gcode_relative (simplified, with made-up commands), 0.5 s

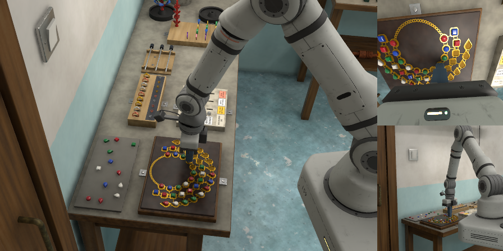R 432 -246 46, 0 0 -100, -26 -97 0, 0. Base. Camera 597 565 995, -14 -70 -70, -99 16 3

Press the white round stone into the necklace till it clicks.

G91 G1 X-0.2 Y0.1 Z-10.2
